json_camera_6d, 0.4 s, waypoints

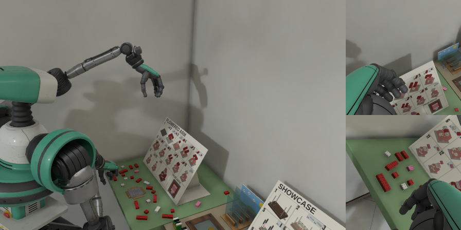R -316 316 1334, -3 91 40, 57 -31 76, 14, tips 15 26 125, 15 67 126, 6 43 74, -10 40 66, -21 39 59. L -91 -91 1203, 2 100 4, -91 3 -42, 45, tips 15 -17 124, 21 -77 125, 4 -77 125, -13 -77 122, -28 -80 109. Base. Camera 878, 3 -92 -38
{"right": {"position": [-0.316, 0.316, 1.334], "rotation": [-0.821, -0.256, 0.510, 0.569, -0.314, 0.760], "gripper": 0.014, "thumb": [0.015, 0.026, 0.125], "index": [0.015, 0.067, 0.126], "middle": [0.006, 0.043, 0.074], "ring": [-0.010, 0.040, 0.066], "little": [-0.021, 0.039, 0.059]}, "left": {"position": [-0.091, -0.091, 1.203], "rotation": [0.423, 0.026, -0.906, -0.906, 0.029, -0.422], "gripper": 0.045, "thumb": [0.015, -0.017, 0.124], "index": [0.021, -0.077, 0.125], "middle": [0.004, -0.077, 0.125], "ring": [-0.013, -0.077, 0.122], "little": [-0.028, -0.080, 0.109]}, "base": [0.000, 0.000, 0.000]}

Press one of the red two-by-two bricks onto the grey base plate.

{"right": {"position": [-0.241, 0.299, 1.409], "rotation": [-0.520, -0.362, 0.774, 0.854, -0.188, 0.486], "gripper": 0.010, "thumb": [0.015, 0.029, 0.124], "index": [0.016, 0.065, 0.125], "middle": [0.006, 0.044, 0.074], "ring": [-0.011, 0.040, 0.066], "little": [-0.021, 0.039, 0.059]}, "left": {"position": [-0.091, -0.091, 1.203], "rotation": [0.423, 0.026, -0.906, -0.906, 0.029, -0.422], "gripper": 0.045, "thumb": [0.015, -0.017, 0.124], "index": [0.021, -0.078, 0.125], "middle": [0.004, -0.077, 0.125], "ring": [-0.013, -0.077, 0.122], "little": [-0.028, -0.079, 0.109]}, "base": [0.000, 0.000, 0.000]}
